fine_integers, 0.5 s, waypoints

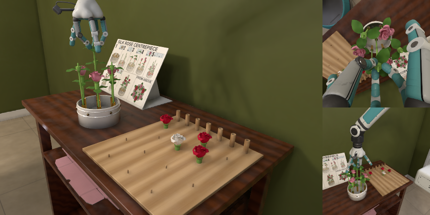R 533 340 298, 6 2 -100, 100 4 6, 15, tips 0 -8 146, 90 -30 145, 13 15 146, -13 14 146, -100 -33 140. Base. Camera 135 -471 418, 63 69 -37, 75 -66 3
53309,33988,29843,21623,22443,873,1503,0,-771,14600,9024,-2975,14504,1279,1480,14582,-1297,1423,14601,-10013,-3258,13983,0,0,0

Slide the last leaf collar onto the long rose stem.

53300,33984,29846,21622,22444,870,3289,0,-1971,14597,10024,-3275,13904,1719,2243,14589,-1742,2222,14610,-10563,-3408,13582,-2,0,-2
